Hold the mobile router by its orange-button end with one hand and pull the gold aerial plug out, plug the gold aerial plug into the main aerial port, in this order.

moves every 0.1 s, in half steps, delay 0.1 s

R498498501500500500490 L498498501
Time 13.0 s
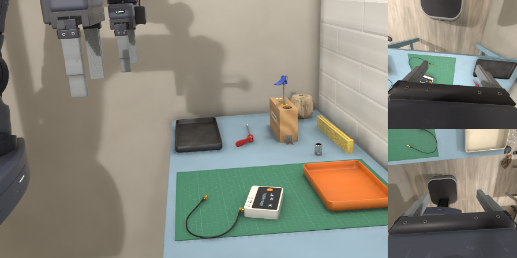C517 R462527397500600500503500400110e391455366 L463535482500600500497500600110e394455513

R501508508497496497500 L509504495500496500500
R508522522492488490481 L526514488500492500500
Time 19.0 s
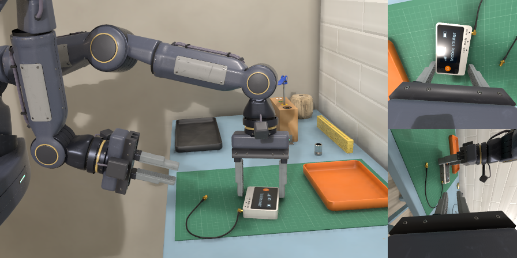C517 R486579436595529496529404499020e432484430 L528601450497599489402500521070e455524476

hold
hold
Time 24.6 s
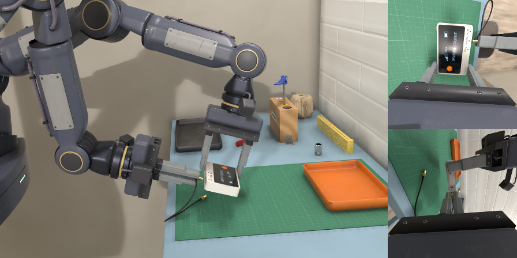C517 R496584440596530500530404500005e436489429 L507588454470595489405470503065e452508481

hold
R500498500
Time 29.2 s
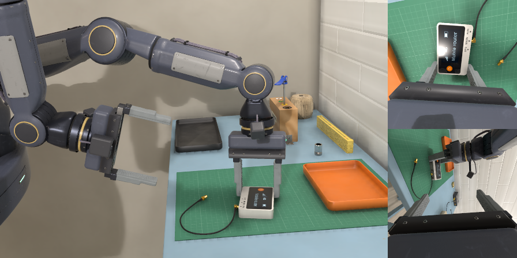C517 R482566432595530499530405500110e425472420 L526601451497599489402500521065e455520477

hold
hold
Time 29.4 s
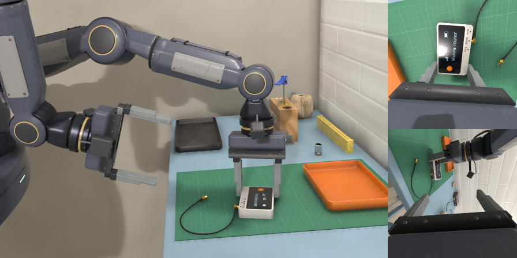C517 R482566432595530499530405500110e425472420 L526601451497599489402500521065e455520477

hold
hold
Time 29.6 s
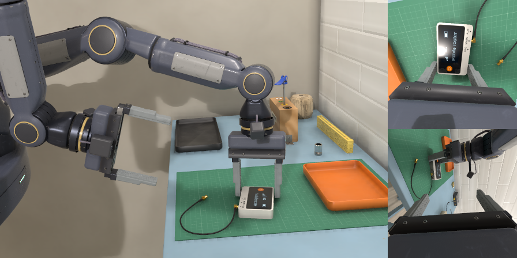C517 R482567432595530499530405500110e425472420 L526601451497599489402500521076e455520477

hold
L498484501500500500530
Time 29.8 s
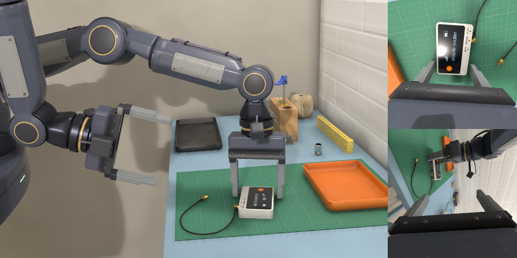C517 R482567432595530499530405500110e425472420 L526601451497599489402500521080e455520477

L497464503
L495440508
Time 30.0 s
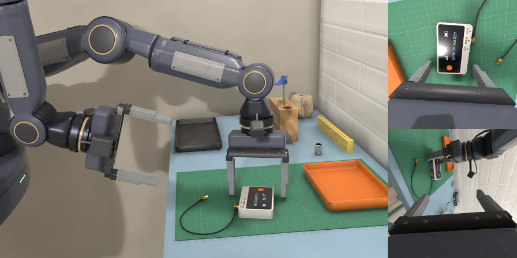C517 R482567432595530499530405500110e425472420 L526599451497599489402500521101e454520477

L489424515
L482418522
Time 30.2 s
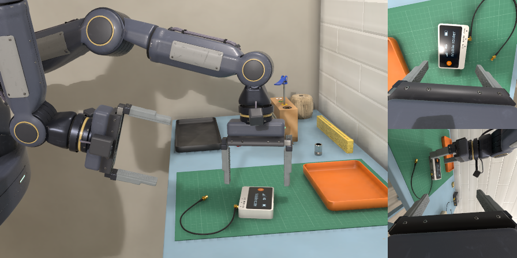C517 R482566432595530499530405500110e425472420 L525592452497599489402500521110e454515478

L476422522
L475436520
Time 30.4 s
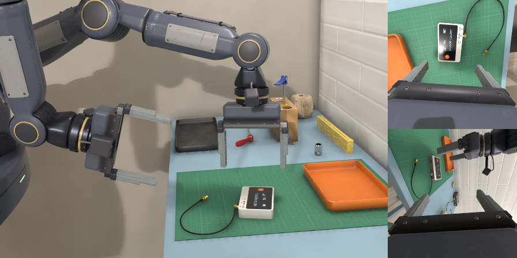C517 R482566432595530499530405500110e425472420 L524584455497599489402500521110e452508480

L478450517
L484468514500500500500
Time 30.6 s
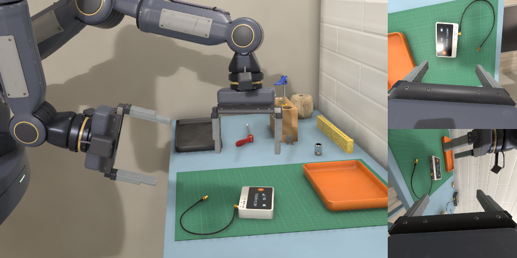C517 R482566432595530499530405500110e425472420 L521578457497599489402500521110e450501482

L490484508
hold
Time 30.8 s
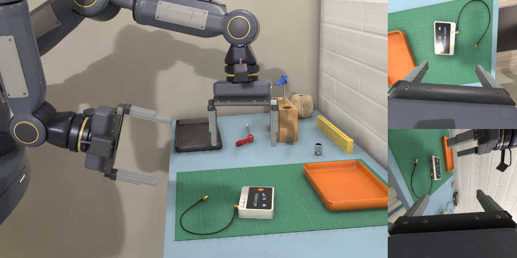C517 R482566432595530499530405500110e425472420 L520575458498599488402500521110e448497484

hold
hold
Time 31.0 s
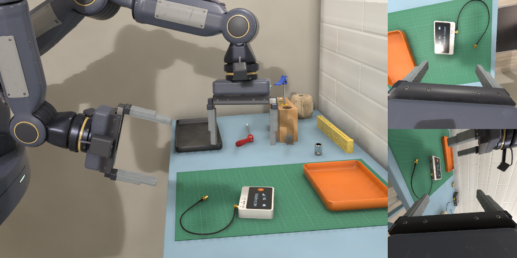C517 R482567432595530499530405500110e425472420 L520575458497599488402500521110e448496484

hold
hold
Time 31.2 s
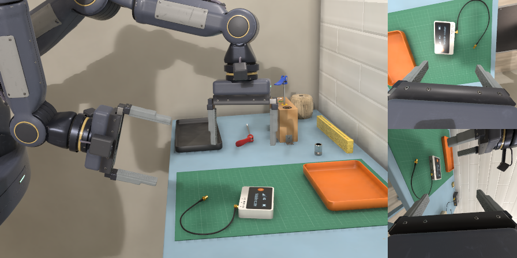C517 R482566432595530499530405500110e425472420 L520575458497599488402500521110e448496484

hold
hold
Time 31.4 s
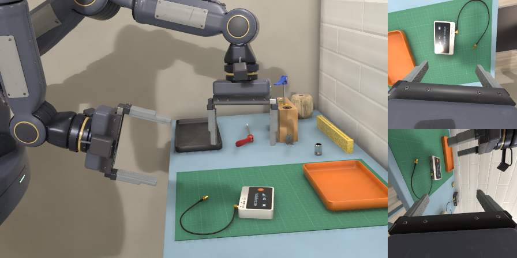C517 R482566432595530499530405500110e425472420 L520575458497599488402500521110e448496484

hold
hold
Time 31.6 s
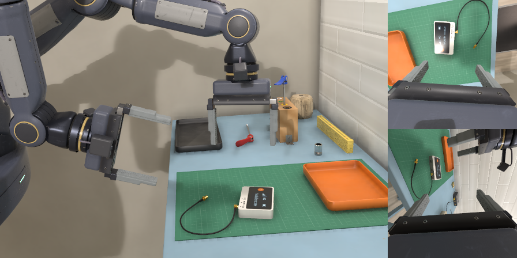C517 R482566432595530499530405500110e425472420 L520575458497599488402500521110e448496484

done
